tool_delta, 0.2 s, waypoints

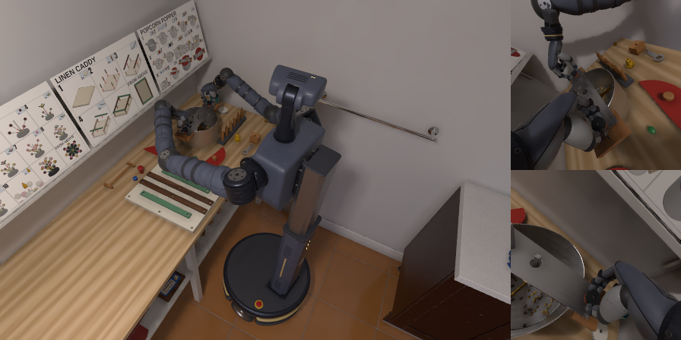R -191 1091 1458, 0 100 0, -93 0 37, 21, tips 13 23 124, 24 58 125, 6 59 125, -10 40 62, -21 40 56. L -290 1091 1222, 0 100 1, -53 1 -85, 19, tips 19 -29 124, 25 -64 126, 5 -63 125, -10 -43 56, -22 -41 51. Base. Camera 2090, 5 75 66, 100 -7 0

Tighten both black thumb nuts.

R501501499500500540483t506534489i497487495m499486493r500500497l500500499 L502501500500500502485t487473489i497517493m501513494r500500500l501501501
